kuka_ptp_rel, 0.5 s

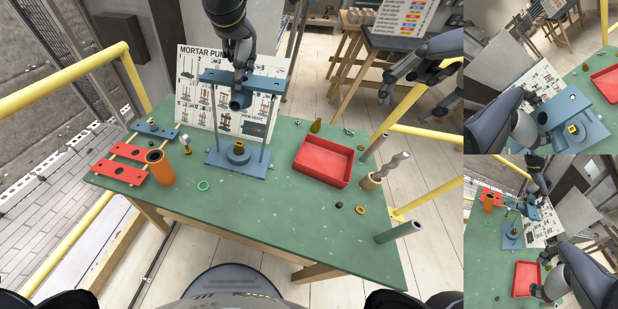R joints 109 80 -60 121 111 -92 16, 375 -292 1092, 0 0 -100, 83 56 0, 43, tips 15 18 124, 23 75 126, 6 76 125, -10 40 66, -21 39 60. L joints 138 15 -114 95 106 -58 57, 526 -25 1062, -1 1 -100, -95 32 1, 50, tips 15 -14 125, 24 -79 126, 7 -79 125, -10 -43 56, -22 -41 51. Torso joints 557. Base. Camera 127 0 1263, 64 0 -77, 0 -100 0

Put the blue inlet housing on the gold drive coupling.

R: PTP_REL {A1 -0.08, A2 0.09, A3 -0.03, A4 0.12, A5 -0.03, A6 0.11, A7 -0.01}
R: GRIP(42.2)
L: PTP_REL {A1 -2.15, A2 -0.90, A3 -4.90, A4 5.46, A5 -6.24, A6 6.68, A7 7.17}
L: GRIP(35.4)
